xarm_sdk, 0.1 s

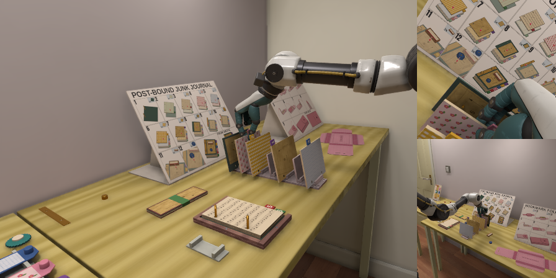R 600 -429 885, 0 0 -100, 94 -34 0, 0, tips 15 41 124, 23 52 125, 6 53 125, -10 40 61, -21 40 55. Base. Camera 437 377 1092, 33 -91 -25, -94 -32 -5
arm.set_servo_cartesian([600.3, -428.8, 885.1, -180.0, -0.1, 70.2])
arm.set_gripper_position(0)
arm.move_thumb(14.9, 40.5, 123.7)
arm.move_index(23.3, 52.5, 125.5)
arm.move_middle(6.4, 52.6, 125.1)
arm.move_ring(-9.8, 40.1, 60.6)
arm.move_little(-21.0, 40.0, 54.9)
base.move(0.0, 0.0, 0.0)

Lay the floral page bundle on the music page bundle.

arm.set_servo_cartesian([605.7, -424.0, 903.0, -180.0, -0.1, 70.2])
arm.set_gripper_position(3)
arm.move_thumb(22.0, 81.8, 97.5)
arm.move_index(17.9, 29.2, 113.3)
arm.move_middle(4.0, 30.6, 111.2)
arm.move_ring(-9.9, 40.1, 59.3)
arm.move_little(-20.9, 39.5, 54.2)
